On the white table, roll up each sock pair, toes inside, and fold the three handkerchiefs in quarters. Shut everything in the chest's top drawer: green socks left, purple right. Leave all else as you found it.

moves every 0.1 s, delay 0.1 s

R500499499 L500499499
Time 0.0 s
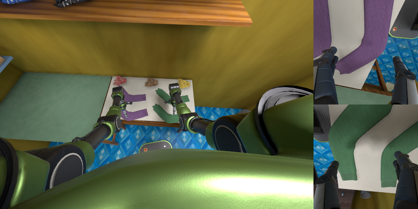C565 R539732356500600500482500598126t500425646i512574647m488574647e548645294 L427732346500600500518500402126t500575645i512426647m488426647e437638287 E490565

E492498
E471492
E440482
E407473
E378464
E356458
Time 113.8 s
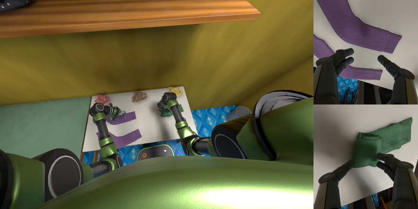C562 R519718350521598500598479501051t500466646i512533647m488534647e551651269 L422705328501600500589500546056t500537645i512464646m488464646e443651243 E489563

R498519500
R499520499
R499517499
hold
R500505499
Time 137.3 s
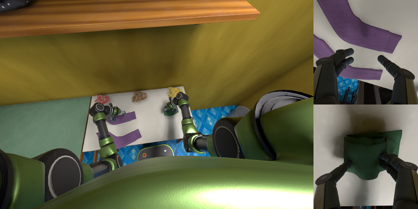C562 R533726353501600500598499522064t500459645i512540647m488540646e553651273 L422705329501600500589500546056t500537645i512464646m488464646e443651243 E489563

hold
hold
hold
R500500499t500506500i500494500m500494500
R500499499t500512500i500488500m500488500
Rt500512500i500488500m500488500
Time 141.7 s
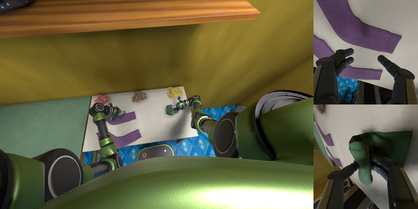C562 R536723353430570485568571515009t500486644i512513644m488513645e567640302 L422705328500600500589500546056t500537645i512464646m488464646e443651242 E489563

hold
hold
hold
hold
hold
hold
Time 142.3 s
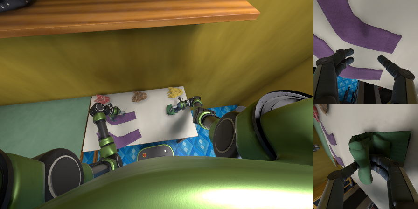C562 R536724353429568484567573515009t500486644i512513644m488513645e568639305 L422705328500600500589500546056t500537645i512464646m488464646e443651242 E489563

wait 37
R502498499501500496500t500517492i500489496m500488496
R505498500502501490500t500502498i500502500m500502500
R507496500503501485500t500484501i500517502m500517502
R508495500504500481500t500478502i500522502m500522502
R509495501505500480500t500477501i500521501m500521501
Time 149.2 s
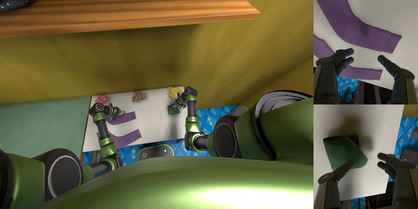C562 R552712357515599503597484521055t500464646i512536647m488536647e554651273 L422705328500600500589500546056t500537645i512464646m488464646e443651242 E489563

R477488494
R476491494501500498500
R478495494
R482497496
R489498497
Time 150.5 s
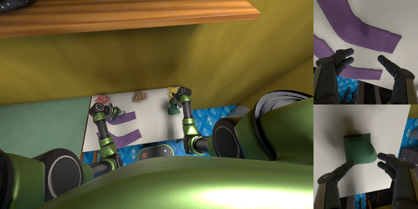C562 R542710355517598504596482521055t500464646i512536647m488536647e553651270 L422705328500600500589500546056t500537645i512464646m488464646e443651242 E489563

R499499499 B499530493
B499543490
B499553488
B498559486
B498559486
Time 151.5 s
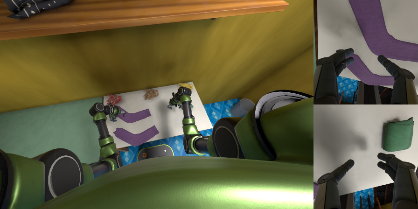C562 R544709356518598504596482521055t500464646i512536647m488536647e555651271 L424705329501600500589499545056t500537645i512464646m488464646e445651243 E489563

hold
hold
hold
hold
hold
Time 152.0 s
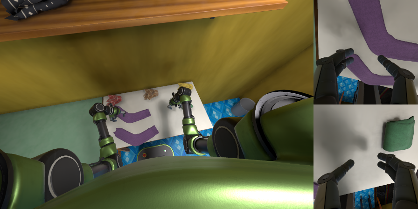C562 R542710355517598504596482521055t500464646i512536647m488536647e553651270 L422705328500600500589500546056t500537645i512464646m488464646e443651242 E489563

R493499494500499500500t500502500i500499500m500499500 L498500496500499500500t500499500i500501500m500501500 B500500500
R488499489500498501500t500506499i500496499m500496499 L500500493500497500500t500494500i500504500m500504500
R478500481499497502500t500503500i500498500m500498500 L502501488500495500500t500497500i500503500m500503500
R469500474499495504500t500507499i500494500m500494500 L502502483500493500500t500494499i500504499m500505499
R461500469499494504500t500498500i500500501m500500501 L501504479500492500500t500501500i500501500m500501500
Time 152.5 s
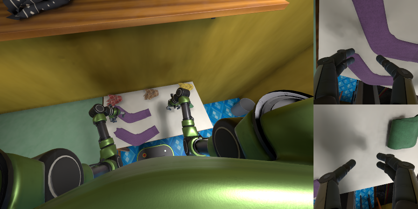C562 R536710351516599504596484524047t500468645i512532646m488532646e552651266 L422705325501600500587500549049t500533645i512467646m488467646e444652239 E489563

R457500465499494505500m500501500 L500506478500491500500t500501500
R457500463499493505500i500502500m500502500 L500508477500491500500i500499501
R457501461498493505500 L500509477500490500500
R458501461498493505500 L501510478501490501500
R458502461498493505500 L501511478501490501500
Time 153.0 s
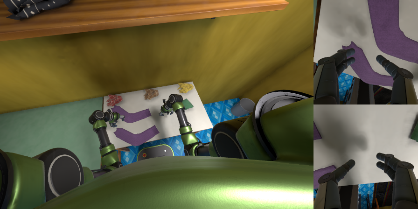C562 R519710336510599503594490533050t500466645i512533647m488533647e554652258 L422709317501600500580500560050t500534645i512467647m488467646e450651231 E489563

R459502460498493505500 L501512477500490500500
R459503459498493505500 L501512477500490500500
R460505458498493505500 L502512478500491500500
R461508458499493504500 L502513478500492500500
R463512458499493503500 L502513479500493500500
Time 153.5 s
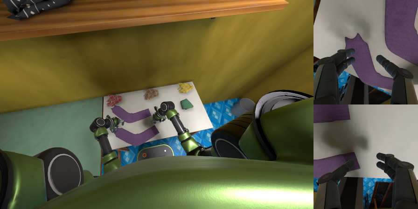C562 R502712320504600502591496542050t500466645i512533647m488533647e558651252 L423714309501600500571500570050t500534645i512467647m488467646e455650223 E489563

R466517459499493503500 L502515480500494500500
R472525464499493502500 L502521482500494500500
R478532472499493502500 L501527486500494501500
R486532483499495502500 L501529491
R493528492 L501526496
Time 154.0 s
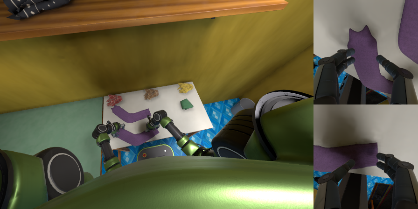C562 R491722307501600501586498550050t500466645i512533647m488533647e561651252 L423722302500600500565500576050t500534645i512467647m488467646e458649219 E489563

R498518497 L500517498
hold
hold
hold
hold
R501500499 L501500500
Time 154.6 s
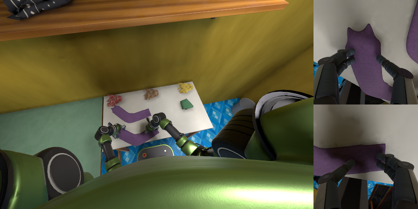C562 R491726307500600500586500551050t500466645i512533647m488533647e561651252 L423727302500600500565500576050t500534645i512467647m488467646e458649219 E489563

R501501499 L501501500
R500502500 L501502500
R500503500 L500502499
R500503500 L500503499
hold
R500502499 L500503500
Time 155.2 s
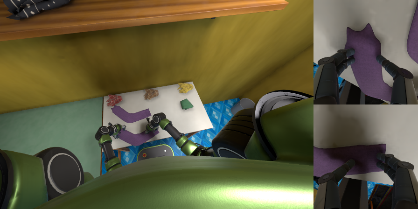C562 R491727307500600500586500551050t500466645i512533647m488533647e561651252 L423728302500600500565500576050t500534645i512467647m488467646e458649219 E489563

R500503499 L500503500
R500503499
R501503499 L500503499
R500499500 L500500499
hold
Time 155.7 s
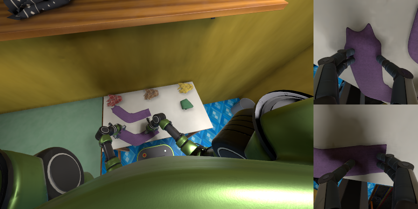C562 R491728307500600500586500551050t500466645i512533646m488533647e560651253 L423729302500600500565500576049t500534645i512467647m488468646e458649220 E489563

hold
R500499499 Lm500499501
hold
Lm500499500
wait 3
R501501500 L501501500
R501503500 Lm500498500
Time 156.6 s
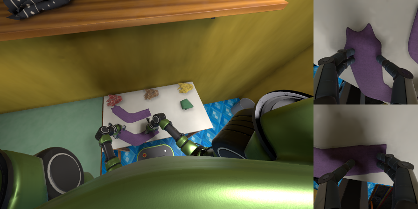C562 R491728306500600500586500551050t500466645i512533646m488533647e561651252 L423728302500600500565500576050t500534645i512467647m488467646e458649220 E489563

L500502500
R500503499 L500502499i500500499
hold
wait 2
R500502499t500504500i500495500m500495500 Lt500496501i500504501m500504501
R499502499
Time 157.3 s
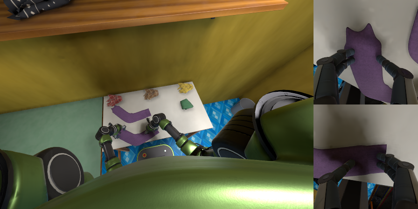C562 R491729307500600500586499551050t500466645i512533646m488533646e560651253 L423729302500600500565500576049t500534645i512467646m488467646e458649220 E489563

R498502498t500504500 Lt500495500
R497502498t500504500i500495500m500495500 Lt500494500i500505500m500505500
R497502497t500504500m500495500 Lt500494500i500505500m500506500
R497502497t500504500i500495500 Lt500495500i500505500
R497502497t500504500i500495500m500495500 Lt500494500i500505500m500506500
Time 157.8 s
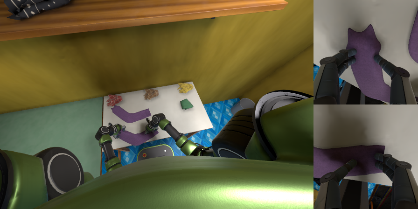C562 R490729306500600500586499551040t500471645i512528646m488528646e560651253 L423728302499600500565500576038t500527646i512472647m488471647e458649220 E489563

R497502497t500504500m500495500 Lt500494500i500505500m500506500
R496503497t500504500i500495500m500495500 Lt500494500i500505500m500506500
Rt500504500i500495500m500495500 Lt500494500i500505500m500506500
R497502497t500504500m500495500 Lt500494500i500506500m500506500
R497502497t500504500i500495500m500495500 Lt500494500i500506500m500506500
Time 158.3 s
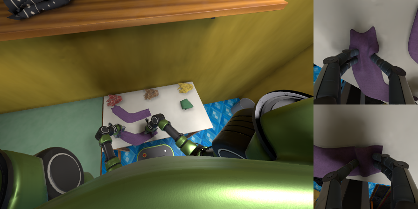C562 R488729305501600500586499551031t500476645i512523647m488525647e560651254 L423728302500600500565500576026t500519646i512477647m488475647e458649220 E489563

R496502497i500495500m500495500 Lt500494500i500506500m500506500
R496502497t500504500i500495500m500495500 Lt500493499i500506499m500507499
R496502497t500504501i500495500m500495500 Lt500493499i500506499m500507499
R496502497t500504501i500495500m500495500 Lt500494500i500506500m500506500
Rt500504500i500495500m500495500 Lt500494500i500505500m500505500
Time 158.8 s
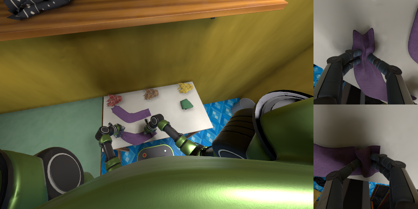C562 R487728304500600500586499551019t500483645i512517647m488519647e560651254 L423728302500600500565500576010t500511646i512485647m488483647e458649220 E489563

R497502498t500505500i500495500m500495500 Lt500499500i500505500m500505500
R497502498t500505500i500494500m500494500 Li500506499m500506499
Rt500505500i500494500m500494500 L500502499i500506499m500506499
Rt500505500i500494500m500494500 Li500506500m500506500
Rt500505500i500494500m500494500 Li500505500m500505500
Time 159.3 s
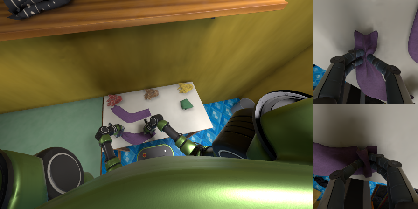C562 R486728304500600500586499551008t500488646i512512647m488514647e560651254 L423728302500600500565500576005t500511646i512489647m488489647e458649220 E489563

Rt500505500i500494500m500494500 Li500506500m500505500
Rt500506499i500493499m500494499 Li500507499m500506499
Rt500504499i500493499m500493499 Li500502499m500506499
Rt500501499i500493499m500493499 Lm500507499
Ri500498499
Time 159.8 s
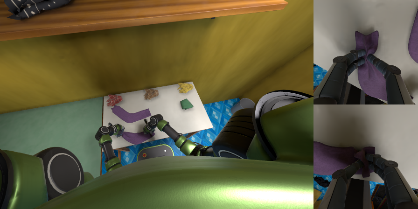C562 R486728304500600500586500551001t500490646i512507648m488508647e560651254 L423728302500600500565500576003t500512646i512491647m488492647e458649220 E489563

Rm500493499 Lt500494498i500505498m500504498
R500503499t500503499i500497499m500497499 Lt500485493i500512495m500511494
Rt500512495i500489496m500490496 Lt500477488i500518492m500517491
R500501500t500520490i500483492m500484492 L500500501t500476486i500520490m500519490
R499497502t500525485i500479489m500480489 L500496503
R498490505t500525486 L499489507500501499500
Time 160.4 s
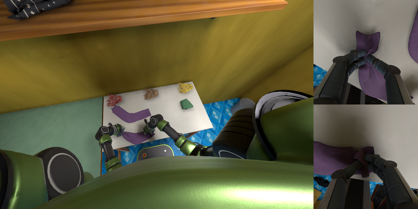C562 R486728304500600500586500551000t500490645i512505647m488506647e560651254 L423728302500600500565500576000t500509645i512493646m488494646e458649220 E489563

R496480509500501500500i500481490 L498480512
R495473513500502500500 L496473516500502499500
R494471517 L494471521501502500500i500518491
R493472520500502501500 L493472525500503500500
R491476522500503500500 L492475529500503500500
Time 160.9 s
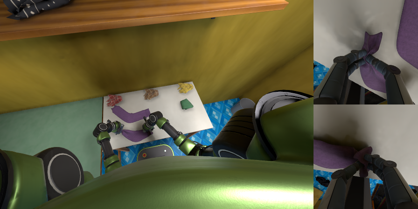C562 R484720309500600500587500550000t500491645i512504647m488505646e558651256 L422720308500600500566499575000t500508644i512494646m488494646e455650223 E489563

R490479524500504500500 L490478533500503500500
R489482525500504500500 L490481534500503500500
R489484525500503500500 L489484535500503500500
R489486524500503500500 L489486535500503500500
R489488524500503500500 L488488536500504500500
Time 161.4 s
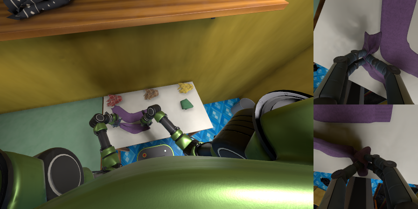C562 R480712318500600500589500546000t500491645i512504647m488505646e552652262 L418712321500600500569500572000t500508644i512494646m488494646e447651235 E489563

R489489525500503500500 L488489536
R489492524500503500500 L487491537501503500500
R489494524500503500500 L487493536501503500500
R490496521 L489495532
R493497516501502500500 L491497525500502500500
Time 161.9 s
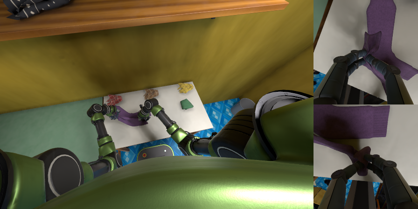C562 R475709329500600499591500542000t500491645i512504646m488505646e546651270 L412708337501600500573499569000t500508644i512494646m488494646e440651249 E489563

R495498511 L494498517
L497499509
hold
hold
hold
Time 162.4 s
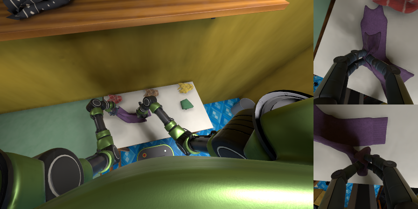C562 R473708332500600500591500541000t500491645i512504646m488505646e544650272 L410708341501600500573500568000t500508644i512494646m488494646e438650253 E489563

hold
hold
R500502500 L500501500
R500504501 L500504501
R499509503500501500500 L499508503501501500500
R499512505 L499512505
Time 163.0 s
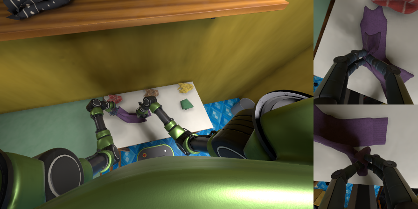C562 R473710332500600500591500540000t500491645i512504646m488505646e544650272 L410709342501600500573499568000t500508644i512494646m488494646e437650254 E489563

R498514508 L498515507500502501500
R497515510500501501500 L497515509
R496514511 L497515511
R496513512500501500500 L496513512501501500500
R496512512500501500500 L496512514501501500500
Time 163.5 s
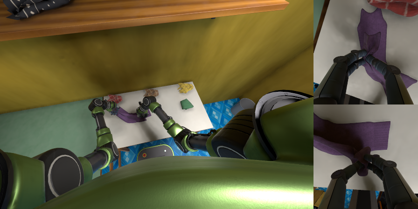C562 R472716336500600500592500539000t500491645i512504646m488505646e541649276 L409716346500600500575500567000t500508644i512494646m488494646e435649258 E489563

R496511513500501500500 L496511514
R496512513 L496511515500501500500
R496512514500501500500 L496511514500501500500
R496513513 L496512514
R496513512 L497513512
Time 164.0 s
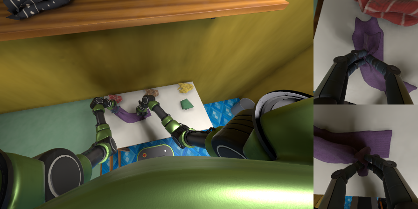C562 R469721342500600500592500538000t500491645i512504646m488505646e538648281 L407721353500600500576500566000t500508644i512494646m488494646e432647265 E489563

R497514511500501500500 L497513511501501500500
R497513510 L498513509
R498511508 L498511507
R499509505 L499509505
hold
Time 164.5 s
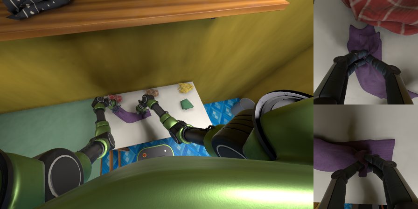C562 R468726346500600499593500537000t500491645i512504646m488505646e534646286 L406726356500600501576499565000t500508644i512494646m488494646e429645270 E489563

hold
hold
hold
R500500500 L500500499
R500501501 L499502498499501501500
R500502501501501501500 L499502497
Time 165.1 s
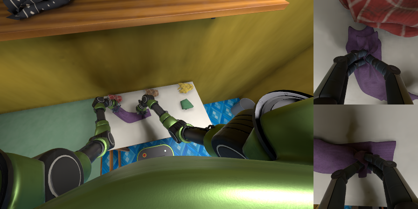C562 R468727346500600500593500537000t500491645i512504646m488505646e534646287 L405727356500600500576500565000t500508644i512494646m488494646e429644271 E489563

R501503501 L499502497
L499501497
R501501500
hold
hold
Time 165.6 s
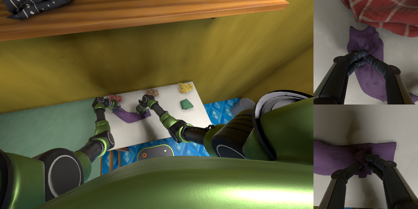C562 R468728347499600500593500536000t500491645i512504646m488505646e534646287 L405727355500600500577500564000t500508644i512494646m488494646e429644271 E489563

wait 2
Rt500517490i500488493m500488493 Lt500485492i500511494m500512494
Rt500497498i500508499m500507499 Lt500504499i500493499m500493499
Rt500478501i500526501m500523501 Lt500523501i500480500m500477500
Rt500474501i500524501m500529501 Lt500526502i500473501m500477501
Rt500475501i500524500m500525500 Lt500524502i500472501m500476501
Rt500488500i500518499m500513500 Lt500511500i500477499m500486500
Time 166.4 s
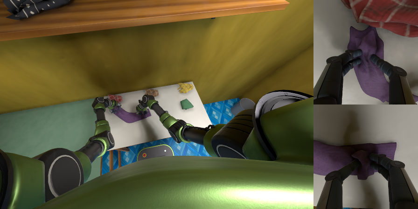C562 R468728347499600500593500536038t500471645i512525647m488527647e534646287 L405728355500600500577500564037t500529645i512475646m488475647e429644271 E489563

Rt500496500i500510500m500505500 Lt500504500i500484499m500493500
Ri500503500m500501500 Li500490499
Ri500499500 L501500499i500495500
R503500500i500498500 Li500501501
R504500500 Lt500496499i500505501m500503499
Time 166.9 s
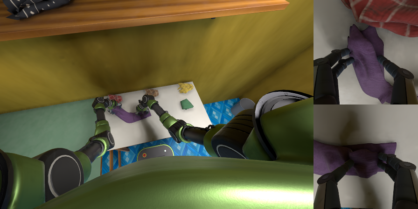C562 R468728347499600500593500536055t500464645i512536646m488535646e534646287 L405728355500600500577500564059t500536646i512455646m488465647e429644271 E489563

R505500501 Lt500491498i500509500m500507499
R505500501 L501500499t500488498i500511500m500509499
R505501501 Lm500508499
R505501501
R505501500 L501500500t500499501i500503500m500503500
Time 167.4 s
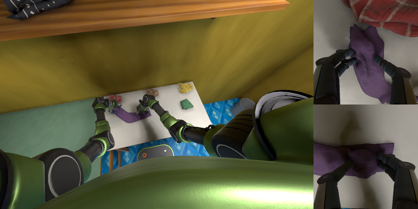C562 R470728347499600500593500537054t500463645i512535646m488535646e535646287 L405728355500600500577500564038t500525644i512466646m488474645e429644271 E489563

R505500501
R505500501t500501500 Li500501500m500501501
R505500501m500501501 Lt500501501m500500501
R505500501 Lt500502501i500499500
R505500501
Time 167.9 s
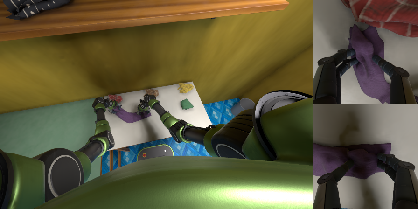C562 R471728348499600500593500536053t500464645i512534646m488534647e535646287 L405728355500600500577500564037t500525645i512468646m488475646e429644271 E489563

R505500501
R505500501m500503500
R505500500
R505500500m500504500 Li500501500
R505500501
